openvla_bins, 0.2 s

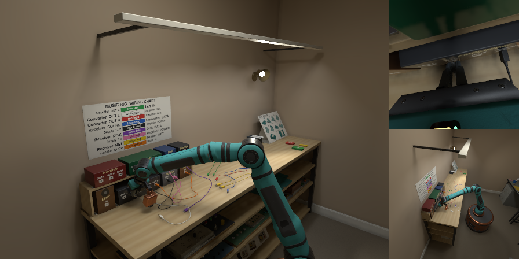R -345 366 1405, -38 73 56, 70 -18 70, 10. Camera 733, -1 -97 -24

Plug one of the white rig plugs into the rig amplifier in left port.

129 128 127 128 128 128 53
